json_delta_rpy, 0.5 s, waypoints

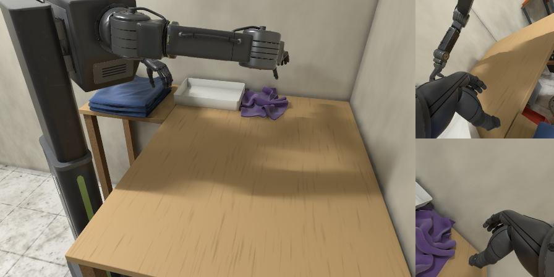R 695 -161 201, 47 4 -88, 75 52 42, 62, tips 13 2 105, 18 77 105, 4 76 105, -11 78 103, -23 76 91. L 308 115 141, 6 -24 -97, -25 94 -25, 62, tips 12 -2 104, 18 -76 106, 3 -76 105, -11 -77 103, -23 -78 90. Base. Camera -236 -897 612, 52 66 -54, 79 -61 0

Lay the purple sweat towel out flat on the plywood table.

{"right": {"position": {"x": 3.4, "y": -38.4, "z": -34.3}, "rotation": {"roll": -5.3, "pitch": 20.4, "yaw": -8.0}, "grip": 0.78, "thumb": {"thumb_x": -0.8, "thumb_y": -0.5, "thumb_z": -0.1}, "index": {"index_x": 0.0, "index_y": -0.1, "index_z": 0.0}, "middle": {"middle_x": 0.0, "middle_y": -0.1, "middle_z": 0.0}, "ring": {"ring_x": 0.0, "ring_y": -0.1, "ring_z": 0.0}, "little": {"little_x": -0.4, "little_y": 2.1, "little_z": -0.1}}, "left": {"position": {"x": -0.1, "y": -0.2, "z": 0.0}, "thumb": {"thumb_x": -0.1, "thumb_y": 0.4, "thumb_z": 0.0}, "index": {"index_x": 0.0, "index_y": -0.1, "index_z": 0.0}, "ring": {"ring_x": 0.1, "ring_y": -0.3, "ring_z": 0.0}, "little": {"little_x": 0.0, "little_y": 0.8, "little_z": -0.1}}}
